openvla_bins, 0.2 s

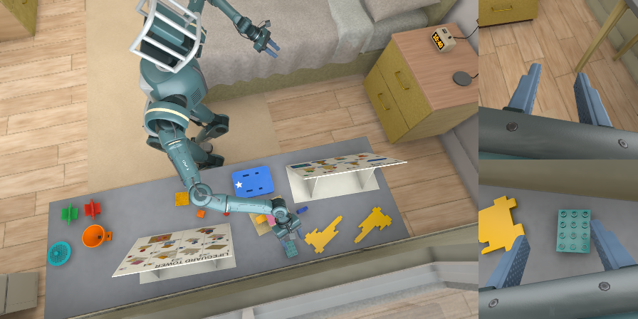R 228 349 1127, 36 78 51, -84 51 -18, 70. L 189 -552 1366, 79 44 43, -31 89 -35, 39. Base. Camera 1256, -2 -36 -93

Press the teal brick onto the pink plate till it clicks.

127 136 130 118 140 146 162 128 128 128 128 128 128 91 128 128 128
